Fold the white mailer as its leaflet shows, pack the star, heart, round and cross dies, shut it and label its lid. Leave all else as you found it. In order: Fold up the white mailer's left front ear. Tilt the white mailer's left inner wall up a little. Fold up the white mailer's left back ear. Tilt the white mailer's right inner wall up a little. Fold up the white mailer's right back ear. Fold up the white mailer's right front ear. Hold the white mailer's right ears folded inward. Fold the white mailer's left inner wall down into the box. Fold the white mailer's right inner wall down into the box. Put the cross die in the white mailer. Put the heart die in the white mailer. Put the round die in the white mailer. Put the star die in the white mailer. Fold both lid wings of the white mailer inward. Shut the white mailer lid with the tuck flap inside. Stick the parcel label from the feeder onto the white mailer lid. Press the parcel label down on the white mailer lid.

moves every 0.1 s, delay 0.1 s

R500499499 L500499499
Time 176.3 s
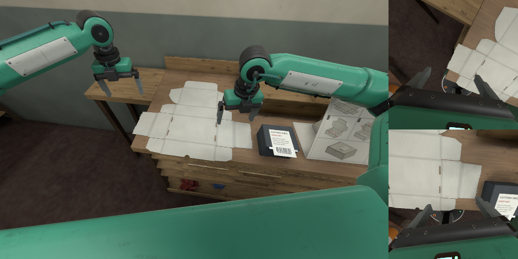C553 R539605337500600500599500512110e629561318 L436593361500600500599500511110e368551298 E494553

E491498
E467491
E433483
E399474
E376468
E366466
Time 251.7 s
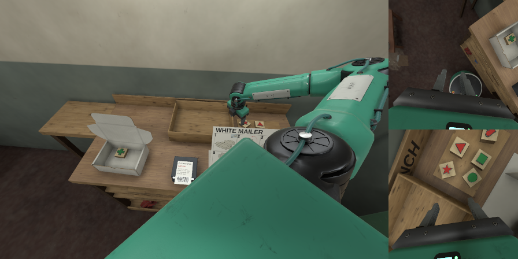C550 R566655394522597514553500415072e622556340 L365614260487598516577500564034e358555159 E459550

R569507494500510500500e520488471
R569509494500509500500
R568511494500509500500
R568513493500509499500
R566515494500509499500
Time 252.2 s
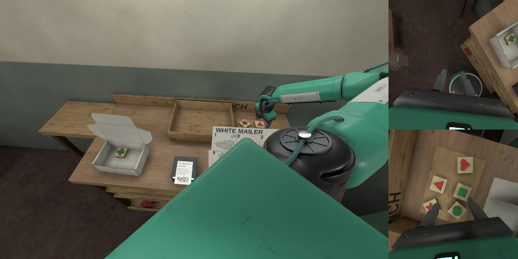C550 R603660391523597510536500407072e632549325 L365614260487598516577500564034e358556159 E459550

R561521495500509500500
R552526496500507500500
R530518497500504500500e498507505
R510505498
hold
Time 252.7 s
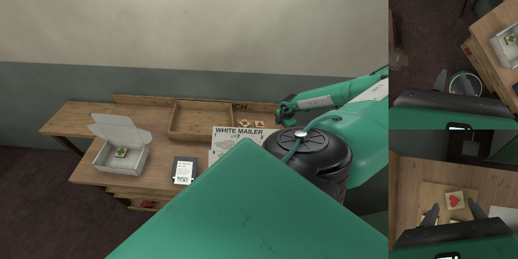C550 R631671390525597506523500403072e632548324 L365614260487598516577500564034e358556159 E459550

hold
hold
hold
R499516497
R498530496
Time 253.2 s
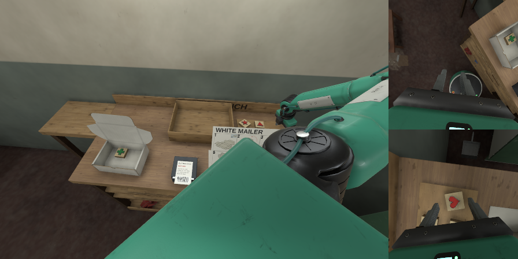C550 R631670390525597506523500403072e633549324 L365614260487598516577500564034e358556159 E459550

R498531497501500499500
R499523498501500499479
R500512498
hold
R500498499500500500493
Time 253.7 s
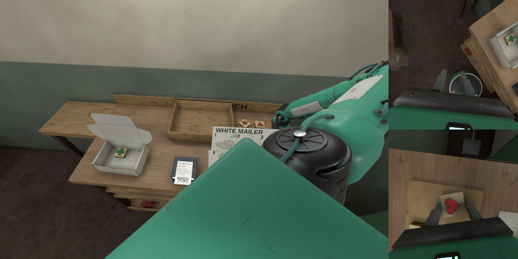C550 R631683388526596506523500403056e628553332 L365614260487598516577500564034e358555159 E459550

R499494499
R496471499
R491448499e519483468
R472447500500496500500
R451461501500493501500
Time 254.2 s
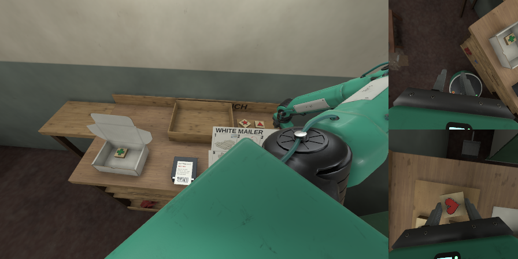C551 R629673388526596506523500403055e632549325 L365614260487598516577500564034e358555158 E459550

R437474504500491500500
R433482506500491500500
R431486505500490500500
R432488504500490500500
R433489503500490500500
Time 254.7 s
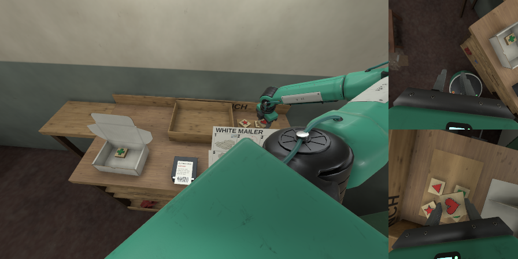C550 R598659391524596510538500407055e631549327 L365614260487598516577500564034e358555159 E459550

R432490503500490500500
R431492504500489501500
R431495505500488500500
R431497504500487500500
R431498504500487500500
